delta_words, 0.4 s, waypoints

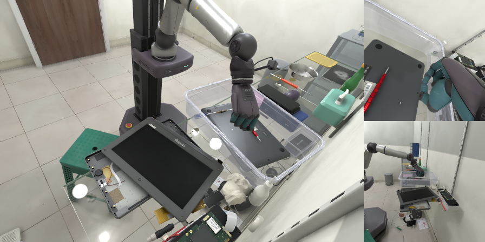R 237 427 435, 0 100 1, 22 1 -98, 0, tips 18 39 106, 20 52 108, 7 45 64, -10 42 57, -21 41 52. Camera 503, 8 70 71, 99 -12 0

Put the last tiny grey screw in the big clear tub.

R right 20 down 58 away 6 tipaway 0t500503499i501496497m500500500r500500500l500500501
